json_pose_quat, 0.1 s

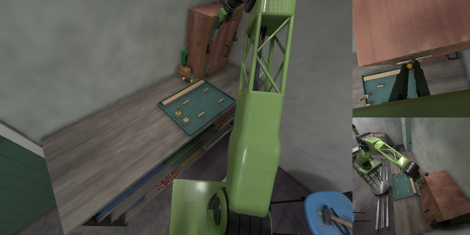R 1118 -7 409, 35 32 -88, 69 -73 1, 16. Base. Camera 15 199 785, 62 4 -78, 6 -100 0
{"arm": {"position": [1.118, -0.007, 0.409], "rotation": [0.086, -0.901, -0.360, -0.227], "gripper": 0.016}, "base": [0.000, 0.000, 0.000]}

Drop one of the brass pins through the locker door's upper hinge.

{"arm": {"gripper": 0.031}}
